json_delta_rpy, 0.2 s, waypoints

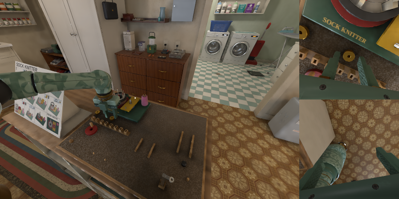R 402 -363 233, -1 0 -100, 0 -100 0, 110. L 498 392 43, 0 0 -100, 25 -97 0, 38. Base. Camera 197 36 469, 73 33 -60, 41 -91 0

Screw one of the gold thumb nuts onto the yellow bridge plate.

{"right": {"position": {"x": 0.0, "y": -0.6, "z": -0.2}, "rotation": {"roll": -0.1, "pitch": -0.5, "yaw": 0.2}}, "left": {"position": {"x": 0.0, "y": 0.5, "z": -15.3}, "rotation": {"roll": 0.1, "pitch": -0.5, "yaw": 0.0}}, "base": {"forward": -0.2, "left": 0.1, "turn_left": 0.0}}
